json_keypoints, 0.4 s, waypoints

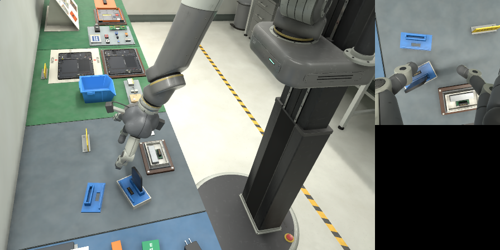R 592 118 131, 41 -7 -91, -13 -99 2, 77, tips 0 -51 176, 30 122 159, 0 49 178, -30 124 157. Base. Camera 614 763 771, -24 -73 -64, -97 23 10
{"arm": {"points": [542.2, 126.2, 240.3, 598.0, 165.7, 130.5, 585.4, 70.1, 132.1], "thumb": [0.0, -51.0, 175.8], "index": [30.3, 122.0, 159.4], "middle": [0.0, 48.8, 178.1], "ring": [-30.3, 124.3, 157.2]}, "base": [0.0, 0.0, 0.000]}

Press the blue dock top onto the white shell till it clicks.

{"arm": {"points": [615.2, 177.9, 192.0, 683.9, 215.7, 88.9, 667.8, 119.7, 88.9], "thumb": [0.0, -51.6, 175.8], "index": [30.3, 125.6, 156.0], "middle": [0.0, 49.4, 178.1], "ring": [-30.3, 124.4, 157.1]}, "base": [0.1, 0.0, 0.000]}
